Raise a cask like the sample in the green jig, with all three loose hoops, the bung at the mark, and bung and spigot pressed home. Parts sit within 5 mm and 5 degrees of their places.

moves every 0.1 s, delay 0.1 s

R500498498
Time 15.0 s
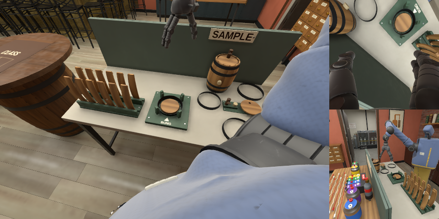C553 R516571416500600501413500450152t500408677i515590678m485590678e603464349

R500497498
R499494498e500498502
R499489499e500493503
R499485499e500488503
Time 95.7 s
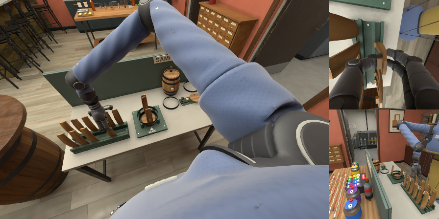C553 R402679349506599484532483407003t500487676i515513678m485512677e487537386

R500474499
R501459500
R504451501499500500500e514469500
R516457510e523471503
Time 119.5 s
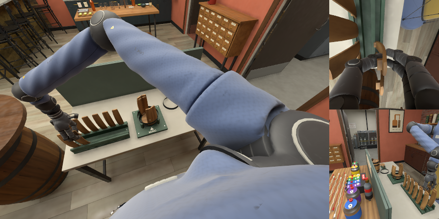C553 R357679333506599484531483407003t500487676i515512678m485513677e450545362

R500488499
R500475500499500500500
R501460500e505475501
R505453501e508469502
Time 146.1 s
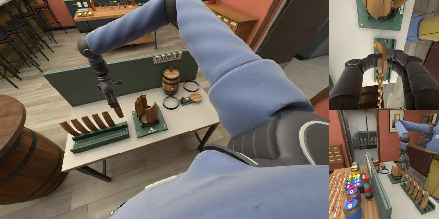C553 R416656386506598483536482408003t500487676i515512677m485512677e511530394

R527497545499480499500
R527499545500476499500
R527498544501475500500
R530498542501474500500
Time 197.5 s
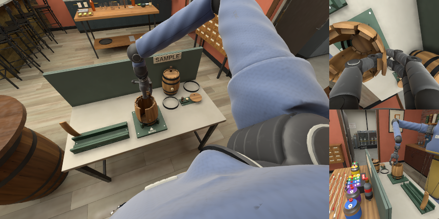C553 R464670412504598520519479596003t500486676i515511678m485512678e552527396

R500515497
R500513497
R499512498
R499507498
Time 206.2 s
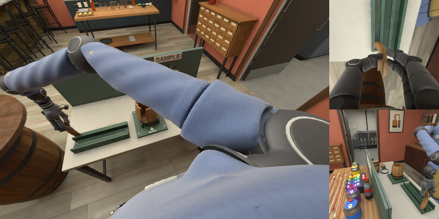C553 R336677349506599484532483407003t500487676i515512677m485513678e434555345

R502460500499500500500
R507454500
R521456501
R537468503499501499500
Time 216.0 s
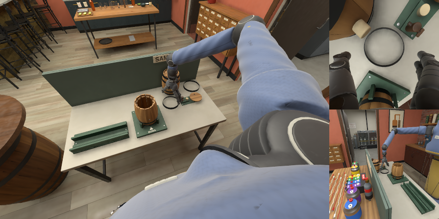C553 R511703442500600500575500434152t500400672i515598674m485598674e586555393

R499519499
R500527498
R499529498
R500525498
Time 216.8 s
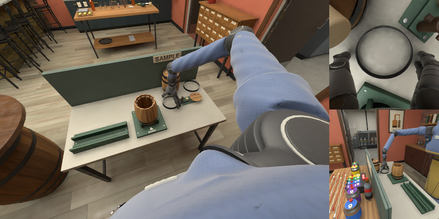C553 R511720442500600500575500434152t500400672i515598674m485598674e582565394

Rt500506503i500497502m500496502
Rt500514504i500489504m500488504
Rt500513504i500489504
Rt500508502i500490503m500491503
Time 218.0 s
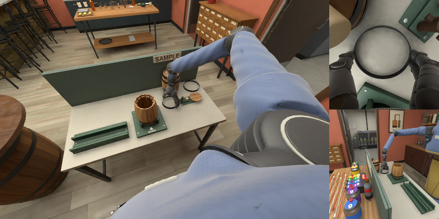C553 R511720442500600500575500434147t500410677i515580679m485580680e582565394

Rm500478502
Rt500528508
hold
R500497498
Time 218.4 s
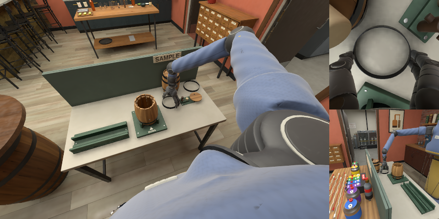C553 R511720442499600501575501434147t500409677i515579679m485579679e582565394

R500487498
R499475497e503488500
R498461491500504500500e510480498
R498454482499507499500
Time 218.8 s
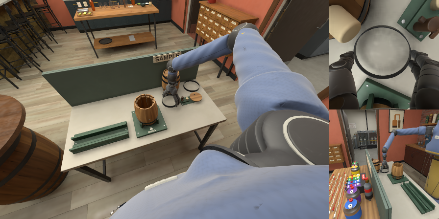C553 R510711440499600501573501432147t500410677i515579679m485579679e586559393

R497449476499511499500
R495449473500514500500
R494449472500517500500e517480493
R493449473499519499500
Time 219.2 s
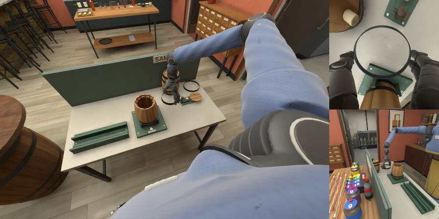C553 R509690430499600501558502419147t500410677i515579678m485579679e595551390

R492449474499520499500t500526507
R491448474499521500500
R490448475499520500500
R489448475498521499500e502481497
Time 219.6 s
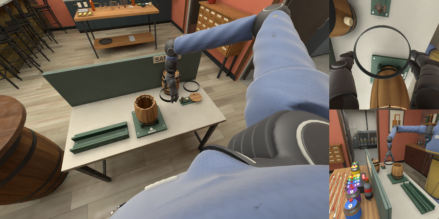C553 R505670420499600502532502405147t500410677i515579679m485579679e601544387

R486448475498521499500e499479498
R484449476499520499500e496482499
R482450476499520499500e494482500
R479451475499521499500e490477501
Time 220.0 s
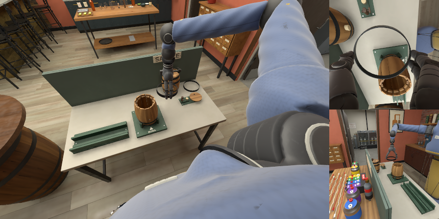C553 R499648411499600501502501400147t500410677i515579679m485579679e600534386

R473455474499521500500e480464501
R466460474499522500500e469452501
R458473474499523499500e458451503
R454488475499523499500e454469507
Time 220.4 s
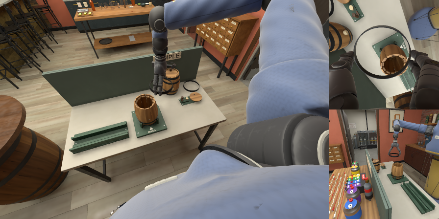C553 R486632400500600501470501405147t500410677i515579679m485579679e588516387

R454508480499522500500e454494512
R458526485499521500500e457512515
R464538490500518500500e461523516
R469541493500514501500e466527514
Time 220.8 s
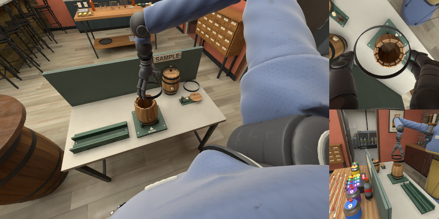C553 R468641394501600500442501418147t500409677i515579679m485579679e569517392

R477535495500510501500e474523510
R484525495500507501500
R491513496
hold
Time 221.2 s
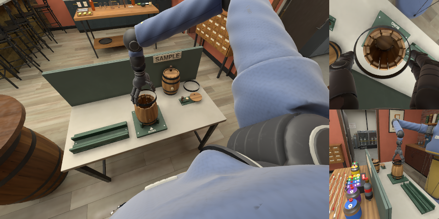C553 R461653393500600500434500425147t500409677i515579679m485579679e560524395

hold
hold
hold
hold
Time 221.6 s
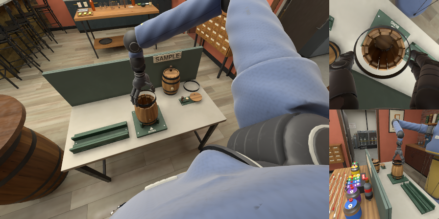C553 R461653393500600500434500425147t500409677i515579679m485579679e560524395

hold
hold
R500501497503500501500
R499504495506500502500t500525507i500478503m500477503
R499507494507500502500e500503502
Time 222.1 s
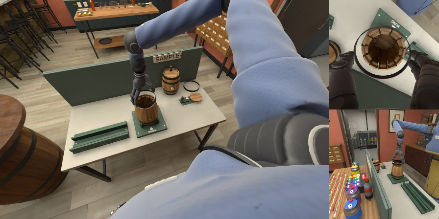C553 R461655392498600504434502425147t500409677i515579679m485579679e560524395

R499508495506500502500e499504502
R499509497504500502500
R499509499
R499506501500500500500
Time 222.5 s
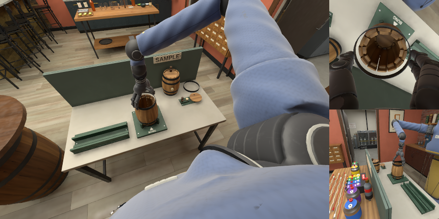C553 R461660392496599510434505425147t500409677i515579679m485579679e560528396

R498505502
R498503501498500499500
R499501500497500499500
R499501499497500498500
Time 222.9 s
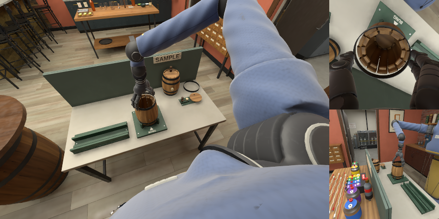C553 R460662393497600507434504425147t500409677i515579679m485579679e558529397

R499501499497500498500
R499502500497500498500
R500502499497500499500
hold
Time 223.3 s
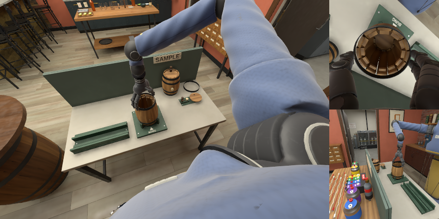C553 R460663393500600502434502425147t500409677i515579679m485579679e557530397

hold
hold
R500503497
R501506496
R501508496
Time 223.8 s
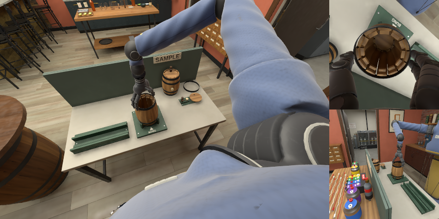C553 R460664393500600502434502425147t500409677i515579678m485579679e557530397

R501509497t500524507
R501511498
R501510499
hold
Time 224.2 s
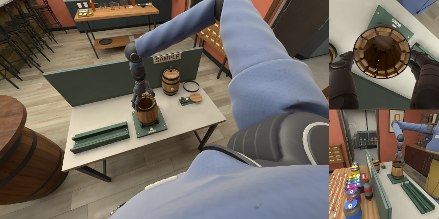C553 R460666393500600502434502425147t500409677i515578678m485579679e556532398

hold
hold
hold
R501505497500500499500
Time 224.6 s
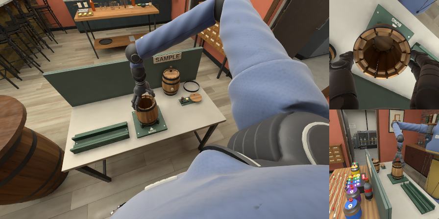C553 R460667393500600502434501425147t500409677i515578678m485579679e557532397

hold
Re499503501
R501504499
hold
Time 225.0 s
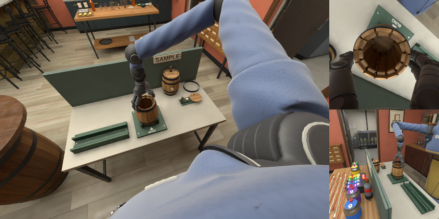C552 R460667392501600502434502425147t500409677i515578678m485579679e555532398

R501504500
hold
hold
R501501497
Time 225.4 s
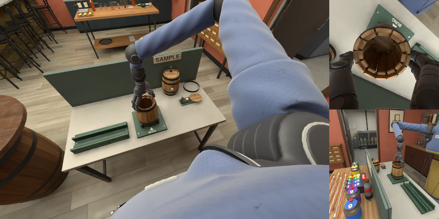C553 R460668393500600502434502425147t500409677i515578678m485579679e556532398

R501499497t500518506i500484503m500483503
Rt500506502i500495501m500494501
Rt500499500i500501500m500501500
Rt500498499i500502500m500502500
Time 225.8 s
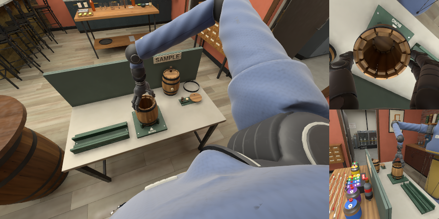C553 R460667392500600502434502425149t500407676i515579678m485579678e556532397

Rt500497499i500503501m500503501
R500499498t500496498i500504500m500504500
Rt500490494i500516496m500516496
Rt500494496i500514496m500514496
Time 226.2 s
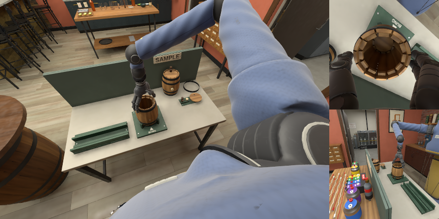C553 R461668392500600502434502425152t500402674i515586678m485586678e556532397

Rt500499499m500510497
Rt500503502m500503499
hold
hold
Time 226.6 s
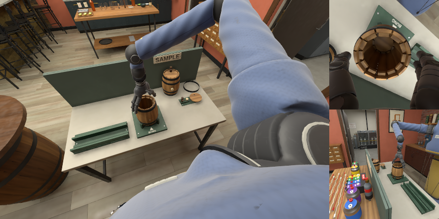C553 R460667392500600502434502425152t500401673i515596675m485596675e556532397

Rt500501500
hold
R500497499
R500487499
R503477500e509488497
R516470504e522483494
